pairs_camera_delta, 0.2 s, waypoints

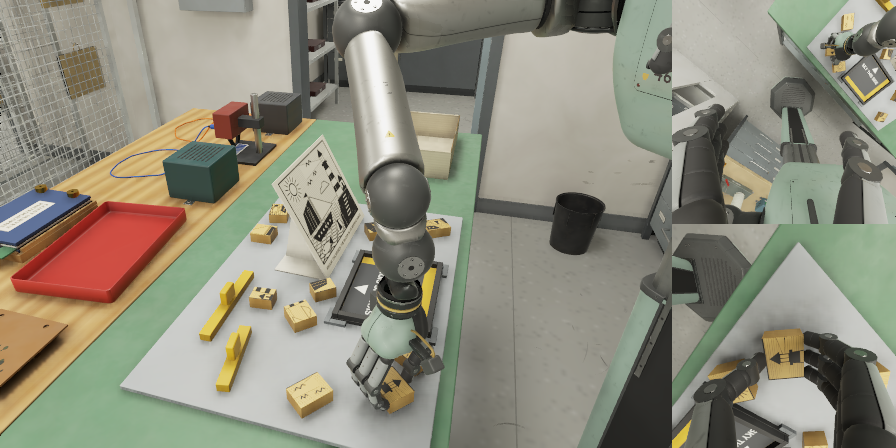R 82 234 713, 0 86 51, -87 25 -43, 39, tips 0 -28 145, 23 28 146, 0 28 146, -23 28 146. L 306 -107 345, 1 86 52, -38 -47 79, 126, tips 0 76 145, 23 -74 147, 0 -74 147, -23 -74 147. Base. Camera 611, -1 -86 -52

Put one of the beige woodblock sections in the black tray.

R: position x=-1 y=-23 z=-10 rotation rx=+0.0 ry=-2.1 rz=-1.3 grip=-15 thumb thumb_x=+0 thumb_y=+16 thumb_z=-5 index index_x=+0 index_y=-10 index_z=-2 middle middle_x=+0 middle_y=-10 middle_z=-2 ring ring_x=+0 ring_y=-10 ring_z=-2 | L: position x=+0 y=+0 z=+0 rotation rx=+0.0 ry=+0.0 rz=+0.0 | base forward=+0 left=+0 turn_left=+0.0
